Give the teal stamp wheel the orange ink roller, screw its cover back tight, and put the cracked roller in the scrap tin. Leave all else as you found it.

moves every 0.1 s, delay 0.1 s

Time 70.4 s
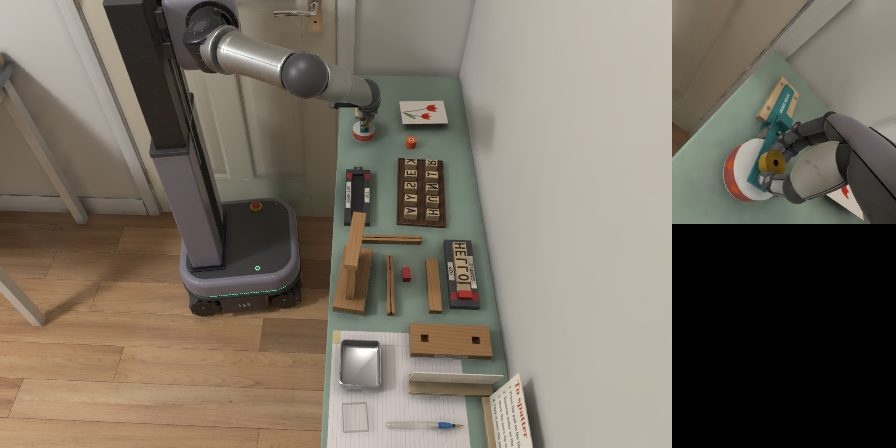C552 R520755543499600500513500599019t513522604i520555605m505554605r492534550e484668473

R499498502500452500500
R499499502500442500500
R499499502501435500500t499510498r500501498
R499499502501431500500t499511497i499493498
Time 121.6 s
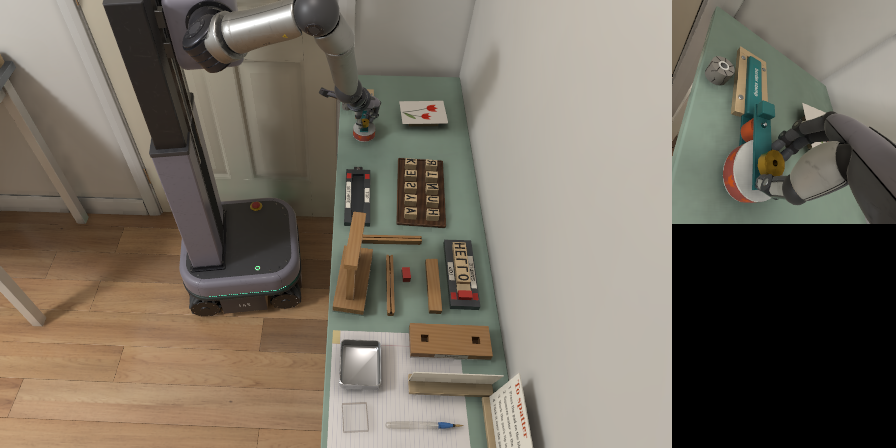C552 R520755543500600500562500579032t513516605i520562605m505561605r491536548e489646494

R500499499500477500500r500499504
R500499499500477500500r500499504
R500499500500477500500
R500499501500477500500r500499502
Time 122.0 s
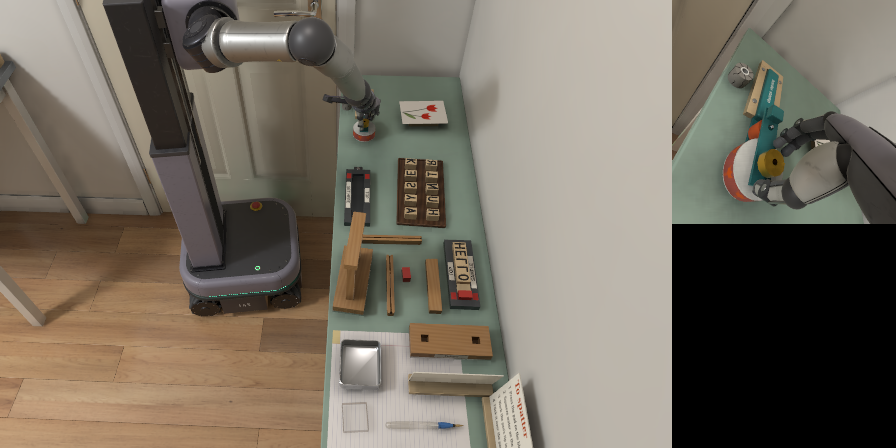C552 R520755543499600500542500591038t513514605i520564605m506565605r491535553e487654482

R499499501500476500500
R498499502500474500500
R498499502500469500500
R498499503501461500500
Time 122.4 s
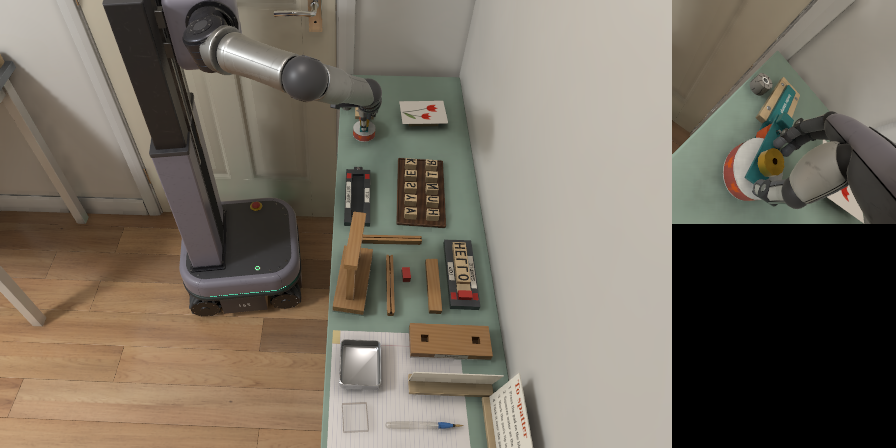C552 R520755543499600499515501599038t513514605i520564605m506565605r491534555e484667473

R499499502501450500500
R499499502501441500500
R500499501500434500500
R499499501500431500500
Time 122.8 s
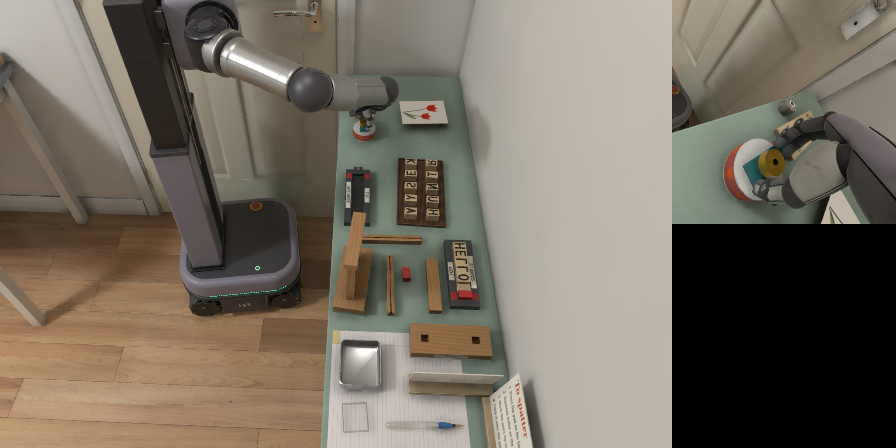C552 R520755543500600500455500589038t513514605i520564605m506565605r491534555e489676480

R499499501500430500500
R499499501500429501500
R499499500500429501500
R499499500500429501500
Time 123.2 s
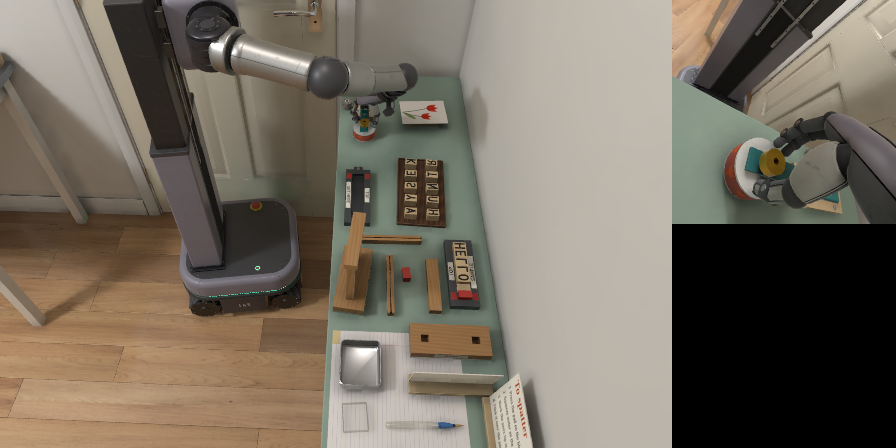C552 R520755543500600500407500537038t513514605i520564605m506565605r491534555e495678493

R499499500500429500500
R499499501500429500500
R499499501500429500500
R499499501500429500500
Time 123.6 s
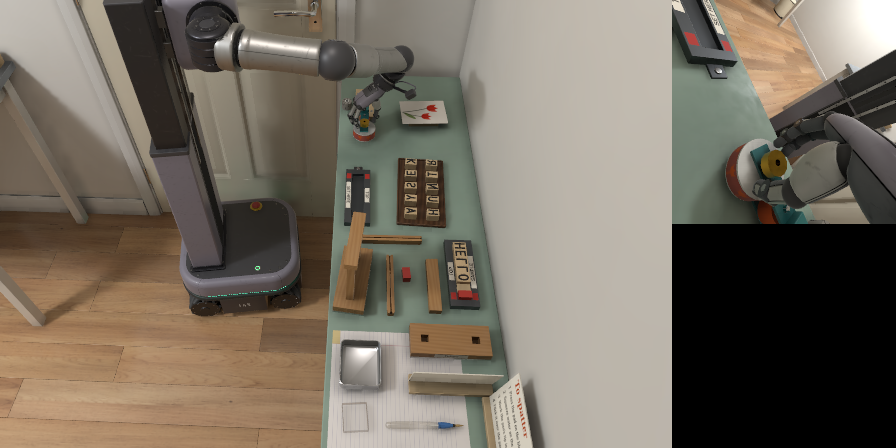C552 R520755543499600500410500456038t513514605i520564605m506565605r491534555e499677507

R498499501500430500500
R498500501500430500500
R498500501500430500500
R498499501500429500500
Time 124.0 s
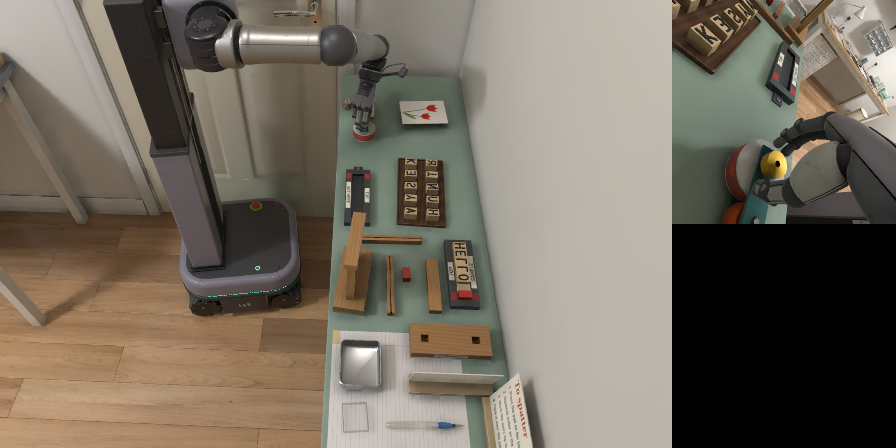C552 R520755544499600500482500402038t513514605i520564605m506565605r491534555e499669511

R498499501500430500500
R497499501500430500500e494477479
R498499500500430500500
R498499500501429500500
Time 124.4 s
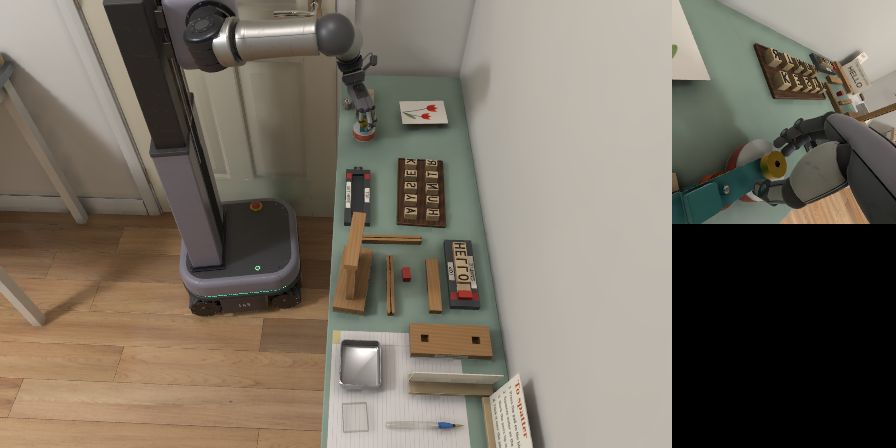C552 R520755544500600500552500414038t513514605i520564605m506565605r491534555e498663508

R499499499501429500500
R499499500500430500500
R499499499500431500500e481484460
R499499499500432500500
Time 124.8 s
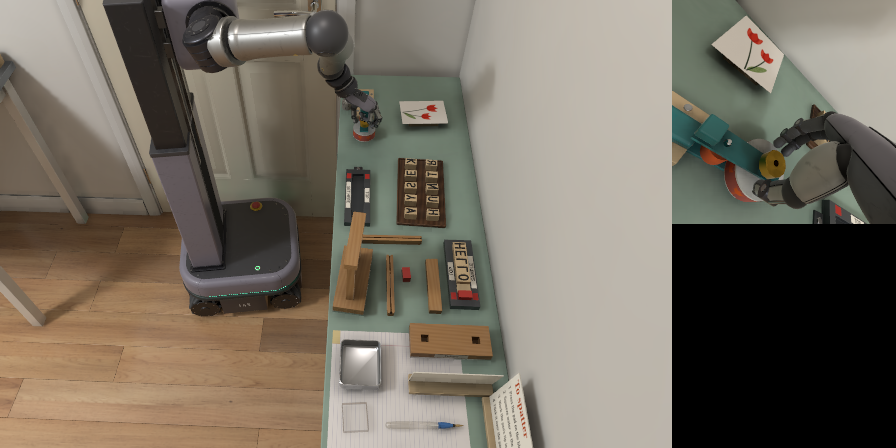C552 R520755543500600500600500490038t513514605i520564605m506565605r491534555e492654494

R499499499501433500500
R500499499501435500500
R500500500500436500500
R500500500500436500500
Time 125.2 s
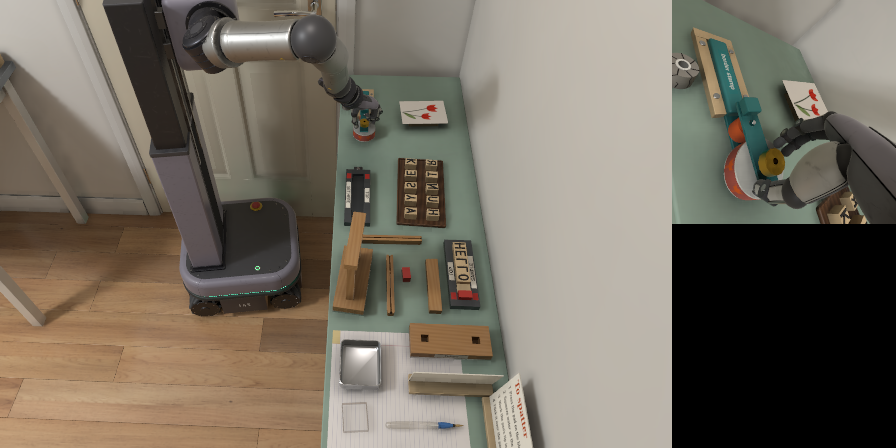C552 R520755543500600500577500563038t513514605i520564605m506565605r491534555e487651484

R500499501500435500500
R499499501500433501500e506518499
R499499501500432501500
R499499502500430501500
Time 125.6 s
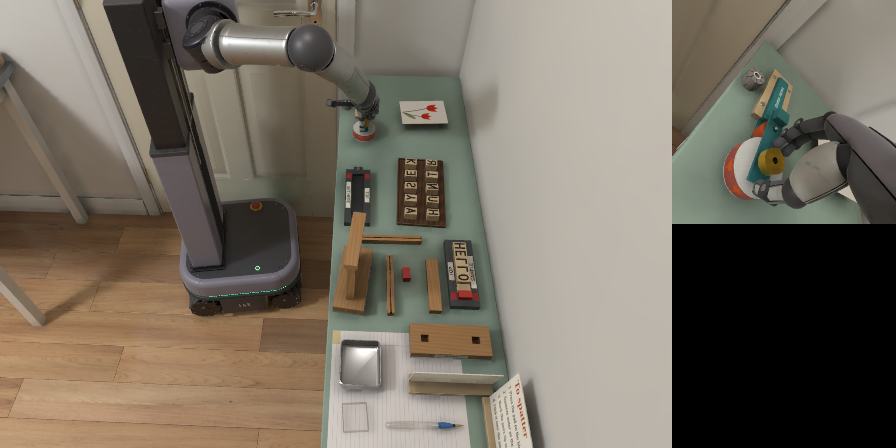C552 R520755543500600500512500599038t513514605i520564605m506565605r491534555e488657483

R499499503500430501500
R498499503500429501500
R498499502500430501500
R498499501500430501500
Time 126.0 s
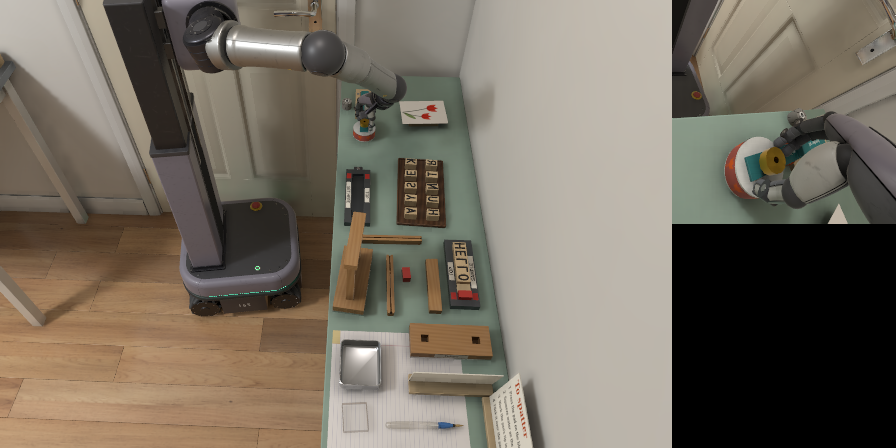C552 R521755543500600500435500576038t513514605i520564605m506565605r491534555e495664495

R499499501500430501500
R499499501500429501500
R499499501500432500500
R498499501500438500500
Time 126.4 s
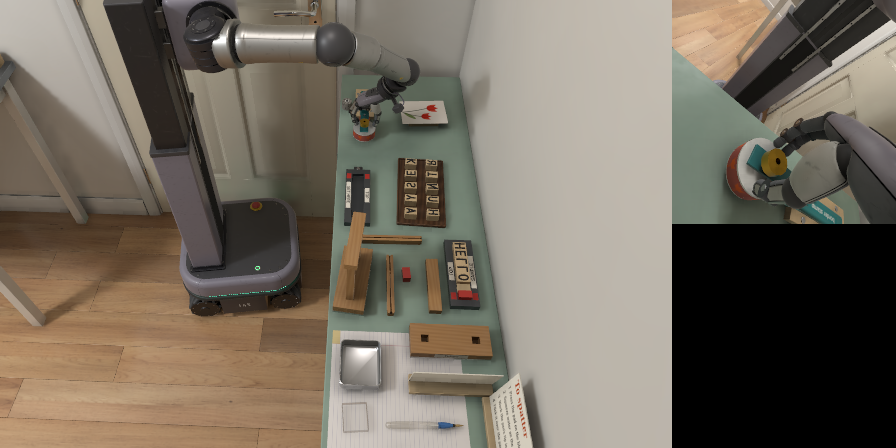C552 R521755543500600500400500503038t513514605i520564605m506565605r491534555e499667511

R498499500500453500500
R499499500500472500500
R499499500
hold
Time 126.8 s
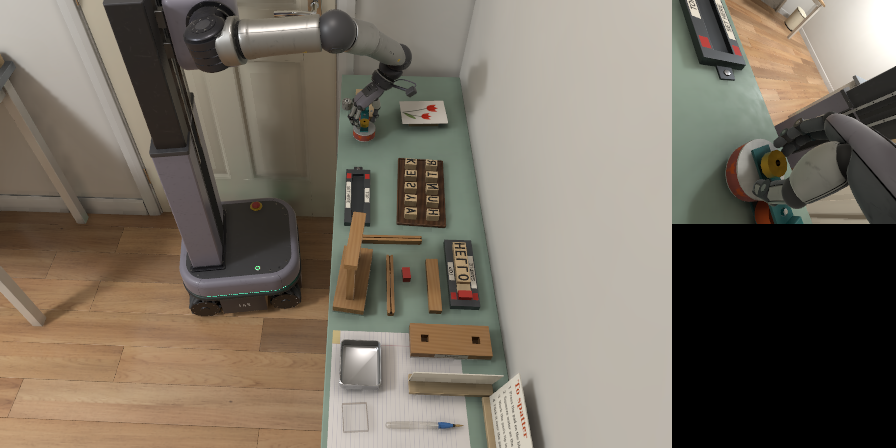C552 R520755543500600500412500453038t513514605i520564605m506565605r491534555e499666517

hold
R498499501500501500500t500505500i500496500m500496500
R497500502t500506500i500495500m500495500
R497500502500502500500t500506500m500495500
